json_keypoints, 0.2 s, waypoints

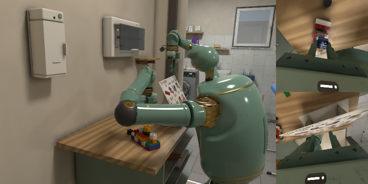R 432 -266 1143, -1 0 -100, 1 -100 0, 45. L 414 186 944, 1 0 -100, -50 -86 -1, 30. Base. Camera 4 1096 1276, 43 -88 -20, -89 -45 2
{"right": {"points": [433.2, -266.0, 1263.0, 432.0, -233.7, 1143.0, 432.4, -298.8, 1143.1]}, "left": {"points": [413.2, 185.3, 1063.5, 401.5, 163.8, 943.4, 426.8, 207.3, 943.7]}, "base": [0.0, 0.0, 0.000]}

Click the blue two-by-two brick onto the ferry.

{"right": {"points": [433.3, -265.5, 1263.0, 432.2, -233.7, 1142.8, 432.5, -298.7, 1143.1]}, "left": {"points": [416.8, 191.1, 1046.4, 412.4, 182.7, 926.4, 422.6, 199.9, 926.5]}, "base": [-0.6, 0.4, 0.000]}
